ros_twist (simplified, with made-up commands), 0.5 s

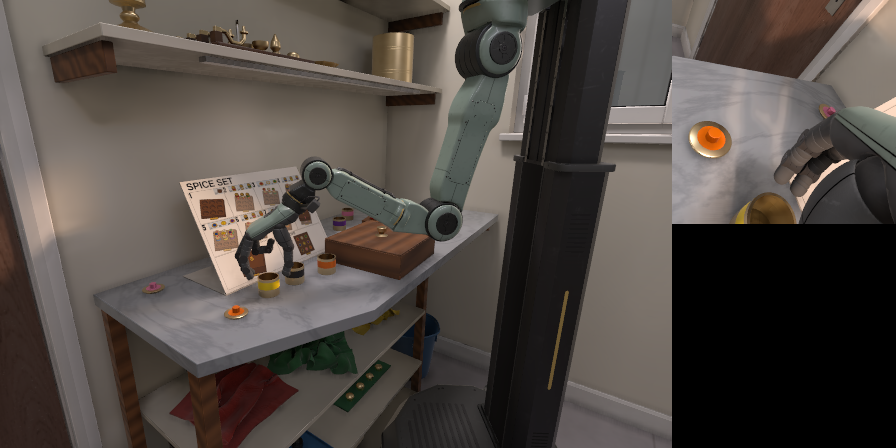R 596 145 62, 0 0 -100, 99 16 0, 65, tips 20 14 149, 30 98 150, 8 98 150, -13 48 80. Base. Camera 383 941 402, 6 -96 -27, -100 -6 0

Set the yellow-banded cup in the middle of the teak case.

twist: {linear: {x: 0.000, y: 0.000, z: -0.039}, angular: {x: 0.00, y: 0.00, z: 0.00}}
gripper: {position: 0.031}
thumb: {thumb_x: 0.000, thumb_y: 0.012, thumb_z: 0.000}
index: {index_x: 0.000, index_y: -0.016, index_z: -0.001}
middle: {middle_x: 0.000, middle_y: -0.017, middle_z: 0.000}
ring: {ring_x: 0.000, ring_y: 0.000, ring_z: 0.000}
cmd_vel: {linear: {x: 0.000, y: 0.000}, angular: {z: 0.000}}
